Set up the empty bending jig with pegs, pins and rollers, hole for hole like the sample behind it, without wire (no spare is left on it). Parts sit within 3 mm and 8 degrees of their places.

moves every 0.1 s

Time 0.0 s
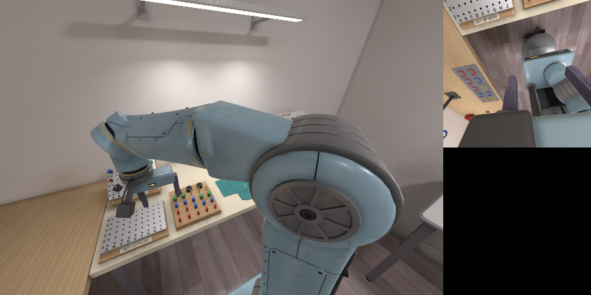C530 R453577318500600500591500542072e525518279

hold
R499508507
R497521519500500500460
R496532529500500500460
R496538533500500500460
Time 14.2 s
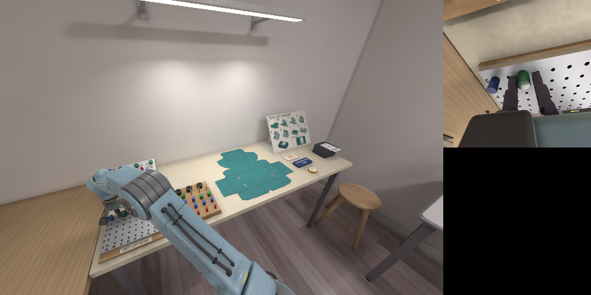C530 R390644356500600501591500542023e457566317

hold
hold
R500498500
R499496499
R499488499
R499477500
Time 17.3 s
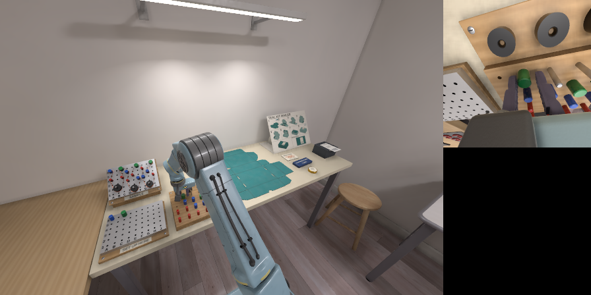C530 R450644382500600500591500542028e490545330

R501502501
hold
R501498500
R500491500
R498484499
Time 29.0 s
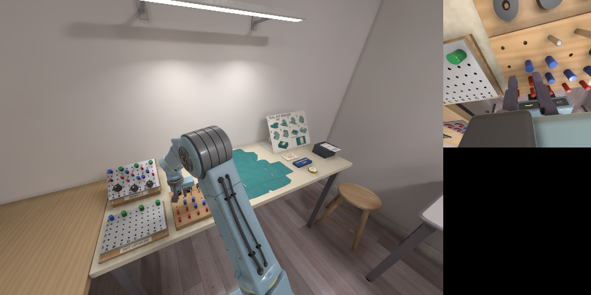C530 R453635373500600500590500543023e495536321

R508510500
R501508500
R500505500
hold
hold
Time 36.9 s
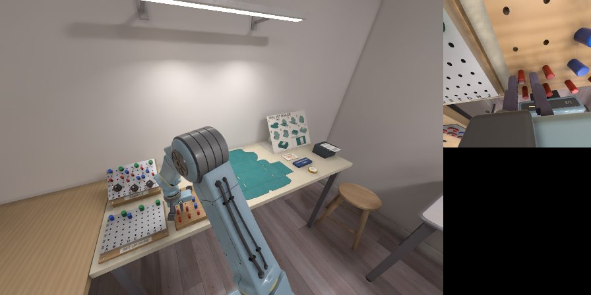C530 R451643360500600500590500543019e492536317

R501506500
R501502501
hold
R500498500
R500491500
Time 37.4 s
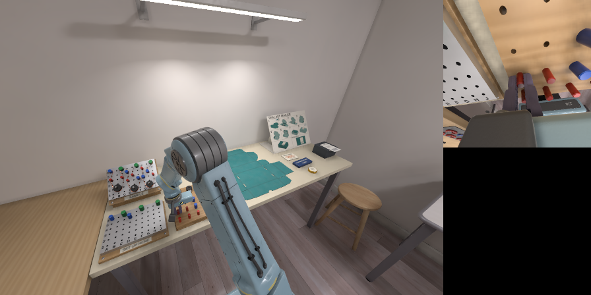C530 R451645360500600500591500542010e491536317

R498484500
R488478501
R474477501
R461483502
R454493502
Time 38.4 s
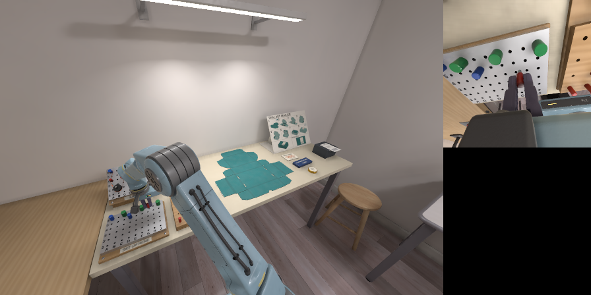C530 R417636361500600500591500542010e475547318

R494510501
R501506501
R501504500
hold
R500500500
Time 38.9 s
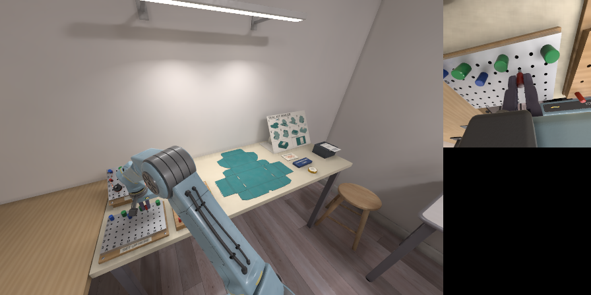C530 R415639361500600500591500543010e473549319

hold
hold
R500502500
R500504500
R500506500
R500507500
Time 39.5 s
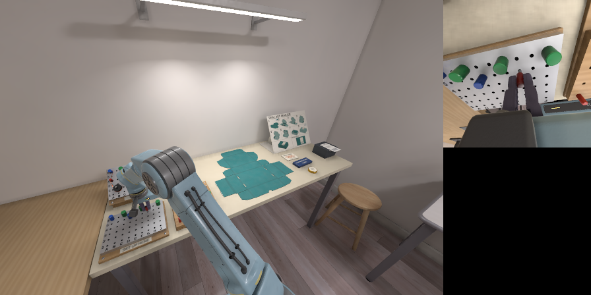C530 R415641361500600500591500542010e472550319

R500509500
R500510500
R500506500
R500502500
hold
hold
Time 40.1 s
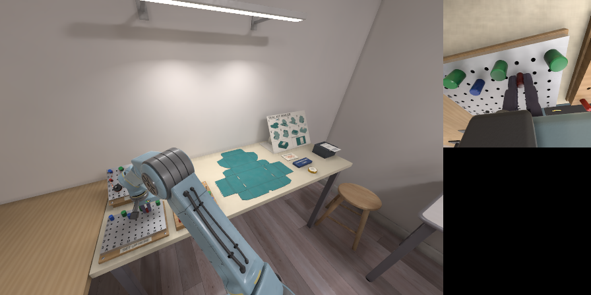C530 R415644361500600500591500542010e471551320

R500500500500500500510
R500500500500500500505
hold
hold
hold
hold
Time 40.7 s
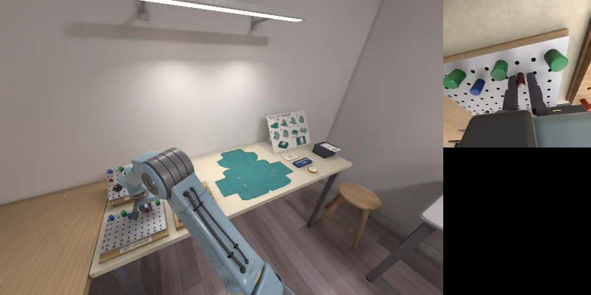C530 R415644361500600500591500542015e471551320

R500499500
R499496500
R499488499
R499477499
R511475497
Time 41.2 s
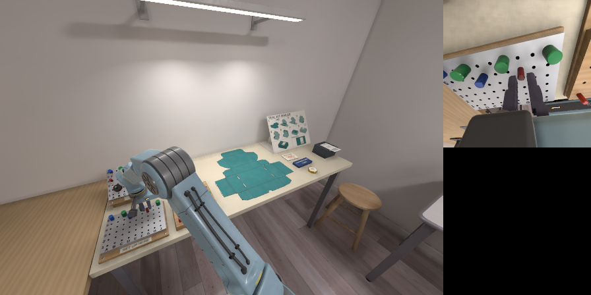C530 R415639361500600500591500543015e473549318

R530482492
R545491488500500500505
R550496485
R550499486
R550501486
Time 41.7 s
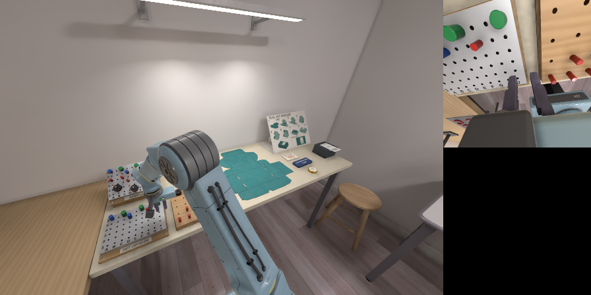C530 R437633355500600500591500543020e488535312

R546503487
R538507489
R527510492
R512510497
R502508500
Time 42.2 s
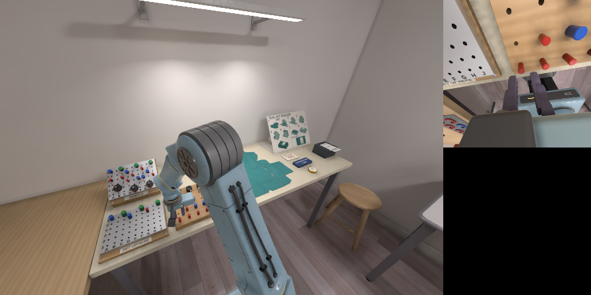C530 R455637350500600500591500542020e497530309

R499505500
hold
R500501500
hold
R500500500
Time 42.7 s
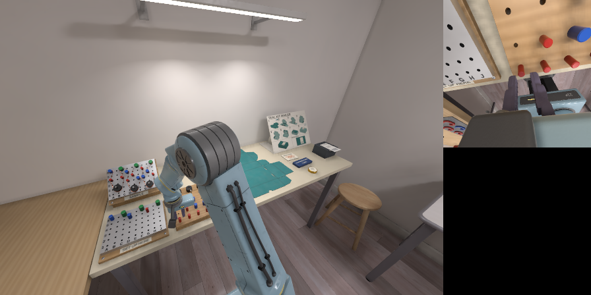C530 R455639350500600500591500543020e497530309

hold
R500504500
R501511500
R501515500
R501513500
R501508500501500500480
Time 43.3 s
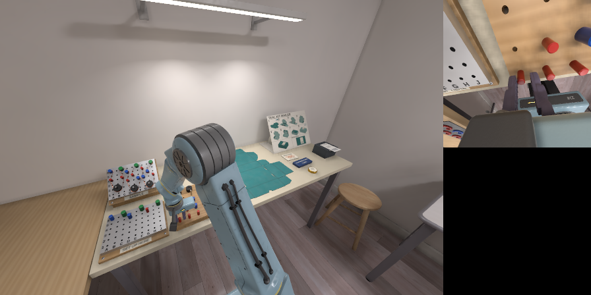C530 R455644350500600500591500542020e494532312

hold
R501501501500500500500
R501500501
R500495500
R500488500
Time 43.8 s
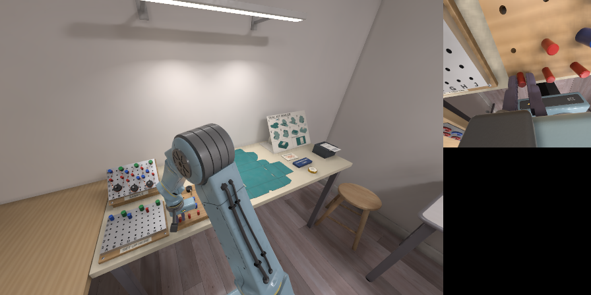C530 R455644350500600500591500542012e494532312

R494480499
R481476498
R467479496
R456488495
R450496493
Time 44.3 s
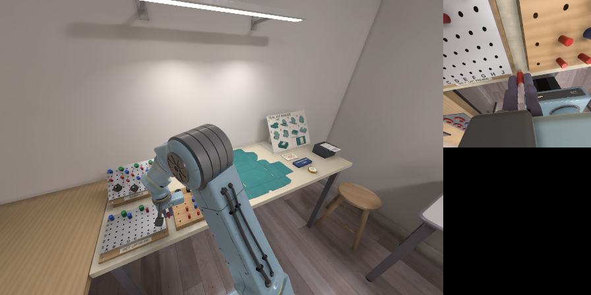C530 R442634348500600500591500542010e492532308

R448499493
R448500493
R449500494
R449500494
R449500493
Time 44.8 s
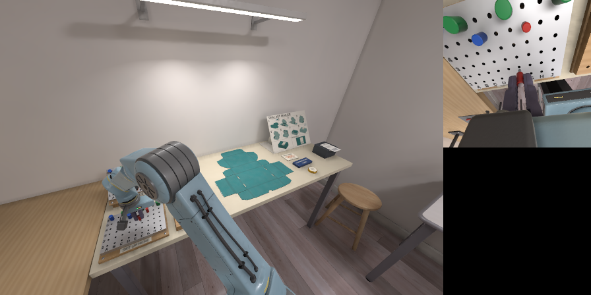C530 R417633345500600500591500542010e475542309

R450501493
R450501494
R453504494
R459507495
R473509497
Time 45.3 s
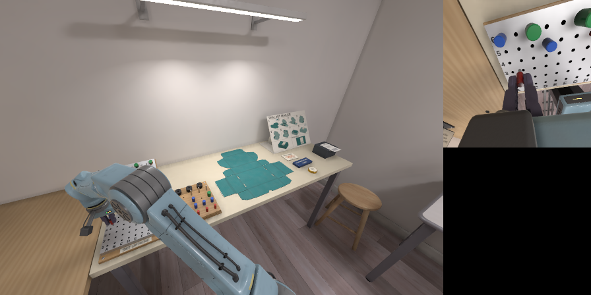C530 R388635341501600500591499542010e458558309

R488510499
R498508499
R501505500
R501502500
R500501500
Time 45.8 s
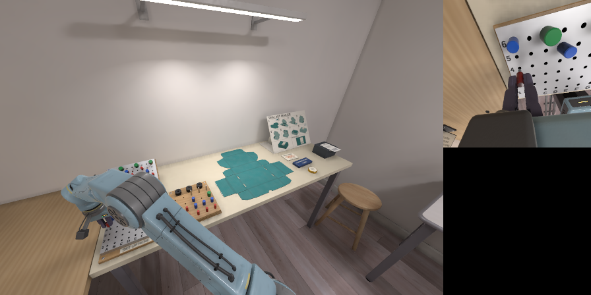C530 R385639340500600500591500542010e456561309

hold
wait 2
R500501500
R500503500
R500505500
R500507500
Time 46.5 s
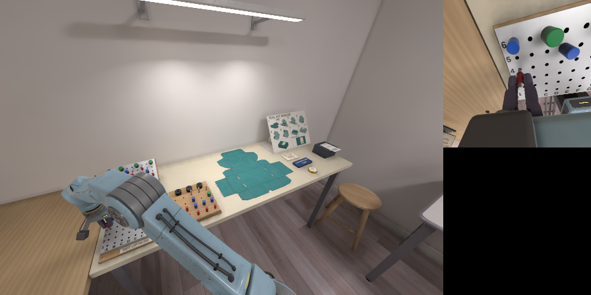C530 R385640340500600500591500542010e455562309

R500509500
R500511500
R500507500
hold
hold
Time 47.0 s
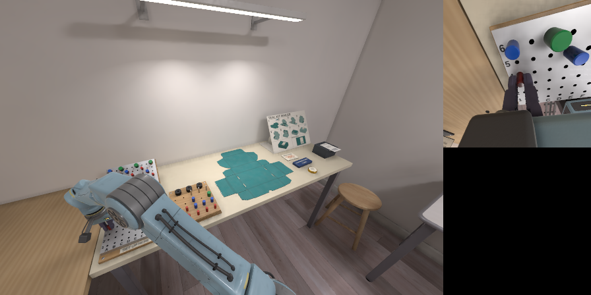C530 R385644340500600500591500542010e455563310

R500500500500500500510
R500500500500500500505
hold
hold
hold
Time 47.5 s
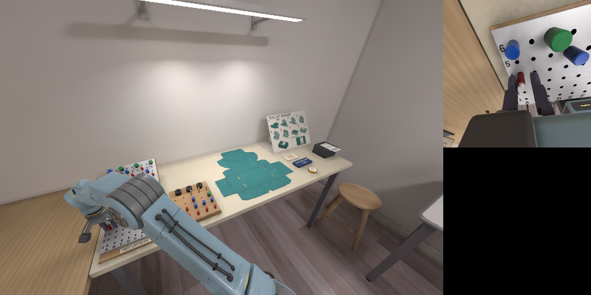C530 R385644340500600500591500542020e455563310

hold
hold
hold
R500499500
R499496500
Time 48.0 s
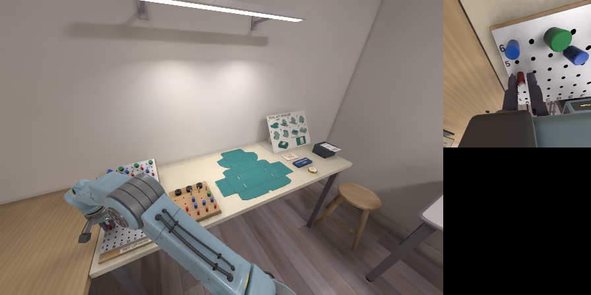C530 R385643340500600500591500542015e455563310

R499488500
R499477500
R511475503
R532483509
R547492515500500500505
